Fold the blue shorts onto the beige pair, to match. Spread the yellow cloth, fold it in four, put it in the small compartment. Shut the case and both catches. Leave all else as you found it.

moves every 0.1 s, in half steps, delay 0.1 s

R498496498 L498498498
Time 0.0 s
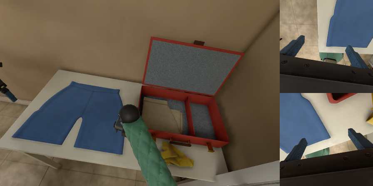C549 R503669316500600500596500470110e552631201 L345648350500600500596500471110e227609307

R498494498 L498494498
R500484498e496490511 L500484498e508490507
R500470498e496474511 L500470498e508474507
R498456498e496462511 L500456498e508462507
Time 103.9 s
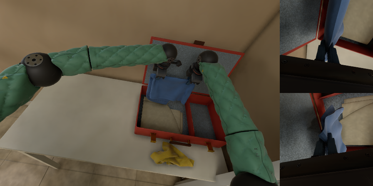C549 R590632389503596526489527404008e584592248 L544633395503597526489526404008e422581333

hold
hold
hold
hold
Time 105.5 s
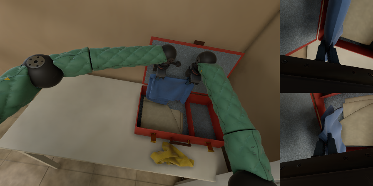C549 R590633390503596526489527404008e584593248 L544633395503597526489526404008e423581333

hold
hold
hold
hold
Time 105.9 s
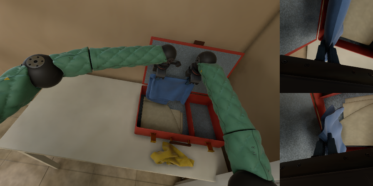C549 R590633390503596526489527404008e584593248 L544633395503597526489526404008e423581333

hold
hold
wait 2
R498496498 L495498497
R498504498498500500500 L495504497
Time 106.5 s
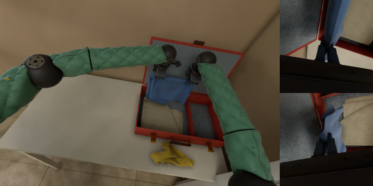C549 R590633390503596526489527404008e584593248 L544633395503597526489526404008e422581333

R497514497 L493512497
R494520493 L492516493
R494518489 L492518490e520522489
R494514481502500502500 L491514479502500500500
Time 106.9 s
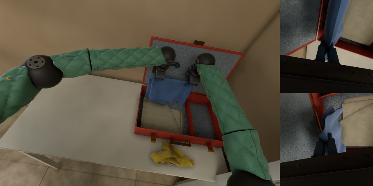C549 R590636389503597525489526404008e584594248 L543636395503597526489526404008e422583334

R492514473504500501500e508516488 L490512474504500499500
R493514467506500499500e511512483 L491516467506500499500
R493516467506500499500 L493520467
R494524471 L494524471504500499500
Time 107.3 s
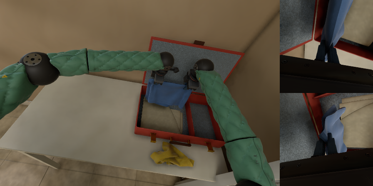C549 R589641384504596528489528405008e589596240 L542641389503596529489529405008e417582337

R495528477504500501500 L495528477506500499500
R495532485504500499500 L495532485
R498532490506500499500 L494532491504500501500
R497526495506500499500 L495528495506500501500
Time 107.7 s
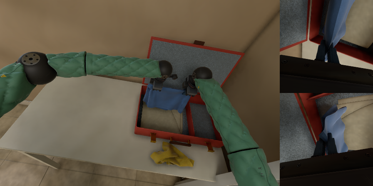C549 R588647380503595531489531406008e590599236 L542647385504595531489531406008e415583338

R497522497 L497524495506500499500
R497518497504500499500 L497518497e523524491
R497512497502500500500 L495512497
R497504497 L495504497
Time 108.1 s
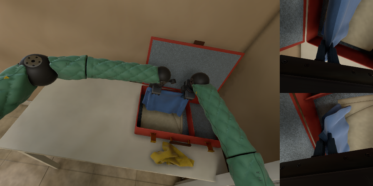C549 R588653379504594534489534407008e591602233 L542653385504594534489534407008e415585339

hold
hold
hold
L498496498
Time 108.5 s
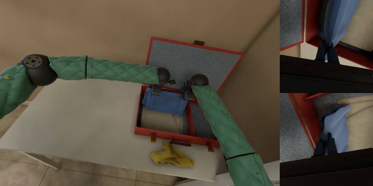C549 R588654379504594534489534407008e591602233 L541654385504594534489534407008e415586339

hold
R499494496
hold
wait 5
R497498495 L496498493
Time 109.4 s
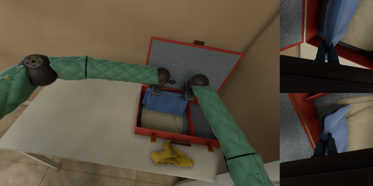C549 R588654379504594534489534407008e592602233 L542654385504594534489534407008e415586339

R496500491502500500500 L495500489
R496502482 L494502481
R495504477 L495504477
R494508473 L494508471
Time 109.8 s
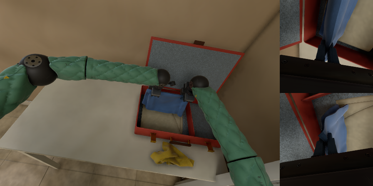C549 R588655376504594534489535407008e593603230 L541655381504594534489534407008e414586339

R494512471 L493512469
R495514466 L493514467
R493514467 L493514467e515516495
R493516469 L493516469e519516494
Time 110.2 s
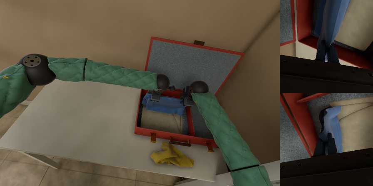C549 R587658371504594534489535407008e594604225 L541658376504594534489534407008e413586340

R495516470 L494518471
R495520479 L495522479
R497522484 L495524485
R496526491498500500500 L496526491498500500500
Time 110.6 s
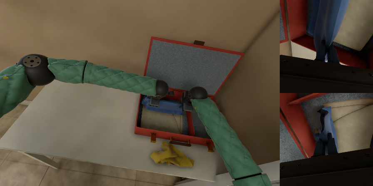C549 R587664365504594534489534407008e596606220 L540664371504594534489534407008e412588340

R497524495496500501500 L497524495496500501500
R497522497496500499500 L497520495496500501500
R499516494496500499500 L497516495496500501500
R497508495 L497508495
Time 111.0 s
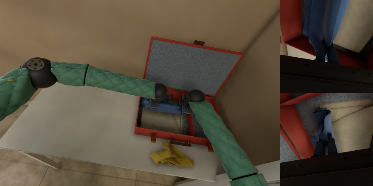C549 R587669365504595531489532406008e595607221 L540669370503595531489531406008e413591341

hold
hold
L496496499
hold
hold
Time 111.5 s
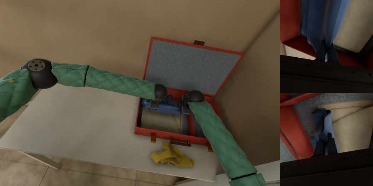C549 R587670364504595531489531406008e595607221 L540670369503595531489531406008e413592341

hold
L496496499
R498496498
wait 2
R498498490498500500500 L496498491498500498500
R498502480496500501500e498500509 L498502480496500499500e517516492
R495508468492502502500 L495510470494500499500e515518493
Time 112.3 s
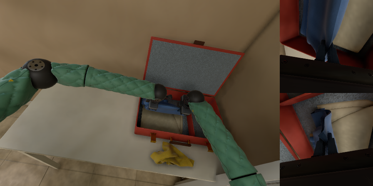C549 R586671363503595530489530405008e596607220 L540670368504596529489529405008e412592341

R494512462490502500500 L494514464492500502500
R493522459488500501500 L491522461488500503500
R493526461488500501500 L493526459488500501500
R493532459486500501500 L493534459486500501500
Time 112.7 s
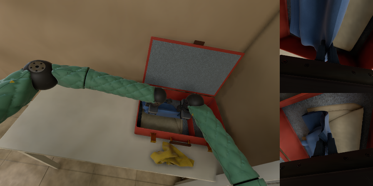C549 R586674356503597523488523403008e596607217 L539674361503597523489523403008e412594341

R493532459486500501500 L493534459486500501500
R493534461484500503500 L493534461486500501500
R494534462486500503500 L494534462486500501500e515540493
R492532465488500501500 L492534465486500501500
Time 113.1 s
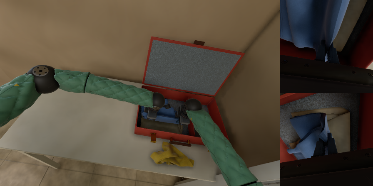C549 R585682348501599513488513402008e597609215 L538682353502599513489513402008e412600342

R493528469490500500500 L493530469490500502500
R494526475490500500500 L494526473492500502500
R496520480492500502500 L496518480494500501500
R497512486494500501500 L495512487494500499500
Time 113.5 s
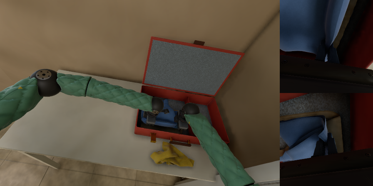C549 R584689342501600506488506401008e597610214 L537689347501600506489507401008e412605342

R498506490 L496508491
hold
R497500497498500498500 L498500498498500500500
hold
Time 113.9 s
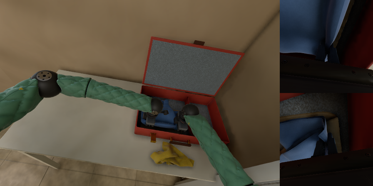C549 R584690341500600504488504401009e597611214 L537690346501600504489504401008e412608342

R498500498498500500500
hold
hold
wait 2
R499492496 L498494498
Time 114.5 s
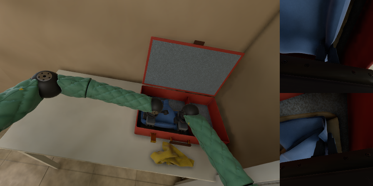C549 R584690341500600504488504401008e597611214 L537690346501600504488504401008e412608342

R499486494498502498500 L497490497500502502500
R498484492498504498500 L497488497500504502500
R496484491498506500500 L497486495498506500500
R495488487 L497490495
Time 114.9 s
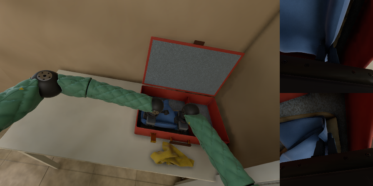C549 R584689340501600503486503401008e597610214 L537689346500600504487504401008e412607342

R495492487 L497494495500502500500
R497496486 L496498493
R499500486 L496498493
R497504486 L496500493
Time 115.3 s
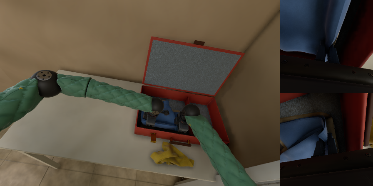C549 R583688337500600503485503401008e598610211 L537689345500600504485504401008e412607342

R497504486 L497500495
L497500495
hold
hold
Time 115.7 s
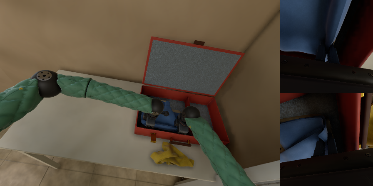C549 R583689336500600503485503401008e598610210 L537689344500600504485504401008e412607342

hold
R498496502 L498496502
R499496506500498498500 L499496504498498500500
R498498511500496498500 L497498507498496500500
R499498513498496498500 L498500509498496500500
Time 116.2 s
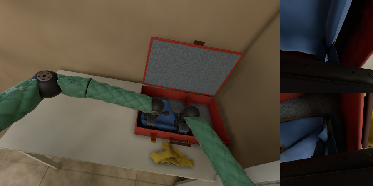C549 R583689337501600503486503401008e598610211 L537689345500600503486503401008e412607342

R500498510 L498498509498496498500
R500498508500498500500 L499498506
R499498504 L498498502498498500500
hold
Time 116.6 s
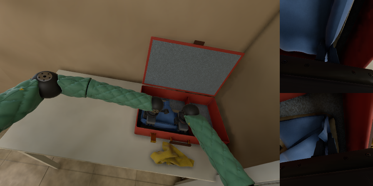C549 R584689339500600502488502401008e597611214 L538689346500600501488501401008e412609342

hold
R498498502500500500540 L496500499502500500540
R499496504500498500540e495502524 L494500499502500500540
R498494502500498500533e496498519 L494498499502500500540
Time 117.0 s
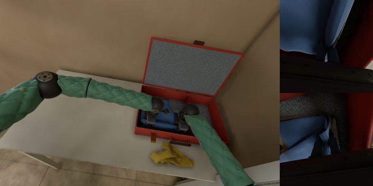C549 R584690340500600502489502401038e597610214 L537689346500600502489502401014e412609342

R498488498 L496494499500500500536e512504491
R497480495e498502511 L497482495
R496470493e498508509 L498468490e515492493
R495464489e499504506 L495462489
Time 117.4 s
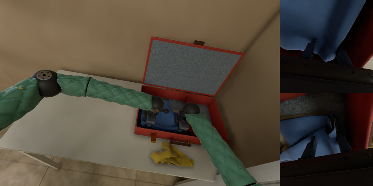C549 R584687340500600502489502401050e597608214 L537688346500600502489502401050e412607342

R496446493 L498446492
R496444493 L496448493
R497438497 L497438497
R498438498 L497438497e515480493
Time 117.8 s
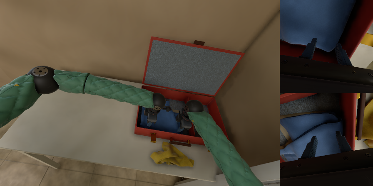C549 R584676338500600502489502401050e598606211 L537676344500600502489502401050e411601343

R498438498 L498438498e510474492
R498442498 L498442498
R497448497 L496450499
R498456500 L498456498
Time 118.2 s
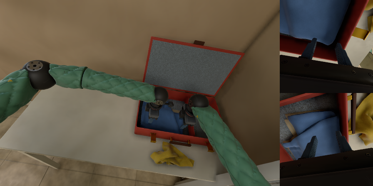C549 R584664338500600502489502401050e598603211 L537665344500600502489502401050e410594342

R496470499 L498470498
R496482499 L498484498
hold
hold
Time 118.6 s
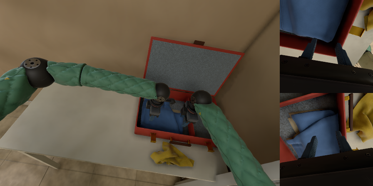C549 R583661338500600502489502401050e598602211 L537661344500600502489502401050e410593342

L498496498
hold
hold
L497496497
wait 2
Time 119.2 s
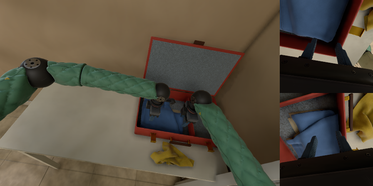C549 R583661338500600502489502401050e598602211 L537661344500600502489502401050e410592342

L498496498
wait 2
R498496498
Le516542497
Le514568499
Le512572497
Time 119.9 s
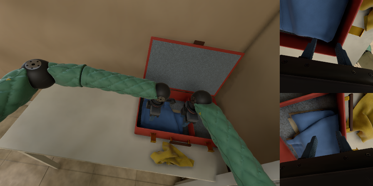C549 R584661338500600502489502401050e598602211 L537661344500600502489502401050e410594343

Re498510517 Le515568495
Le514570491
R500488498500498500500 L498492492502494500500
R498484498500494500500 L496494482503484497500e513508495
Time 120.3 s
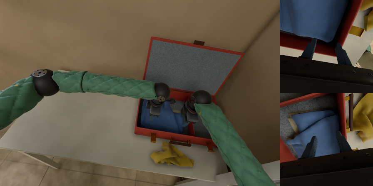C549 R584661338500600502489502401050e598602211 L537661344500600501489501401050e409607343

R498480500498492500500e496510519 L497494476505476497500
R500474502498490500500e495500524 L499490476507474496500
R501472504500490498500 L501488475507472496500
R500478500500490498500 L500496473505470497500
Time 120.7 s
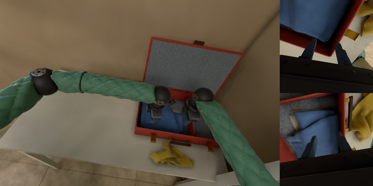C549 R584657339500600501495501400050e597600211 L537660340502600506506506400050e409606344

R500474500500488500500 L504492471505468495500
R500474500500488500500 L503494469507468494500
R500474500498488500500 L505496468507466496500
R498474502498488500500 L506496470507466496500
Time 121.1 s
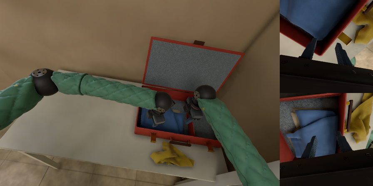C549 R585652339500600500505500400050e597599212 L538659333503599512532510406050e411606343

R500476502500486500500 L508496470507466496500e530498485
R500478502500486500500 L509496467507464494500
R500478500500484498500 L513496464507464492500
R498478500500482498500 L515498466508466490500
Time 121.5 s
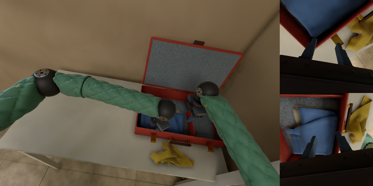C549 R585649339500600500513500401050e597598213 L540659328503598517553513416050e414604341

R500476502500480500500 L518500463510466490500
R500476502500478500500 L522502460510466488500
R500478502500478500500 L527504457510468488500
R500478500500478500500 L530506461512468487500e549504471
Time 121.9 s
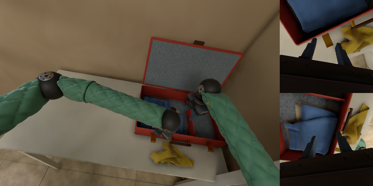C549 R586645340500600500528500404050e597597214 L545660320505597524573513433050e419605338

R500478500500478500500 L532508460512466489500
R500480500500478500500 L531510463512466487500
R498482500500478500500 L529510465510468488500
R498484500500478500500 L527512474510468488500
